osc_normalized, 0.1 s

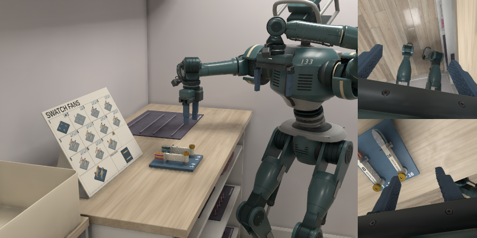R 495 -213 949, 1 0 -100, -97 -25 -1, 59. L 459 122 1106, 0 0 -100, 0 -100 0, 110. Base. Camera 1706 894 1399, -69 -67 -26, -70 72 0

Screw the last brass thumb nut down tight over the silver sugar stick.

[-0.087, -0.094, 0.038, 0.000, 0.000, 0.000, -0.13, 0.000, 0.000, 0.000, 0.000, 0.000, 0.000, -1.00, 0.000, 0.000, 0.000]
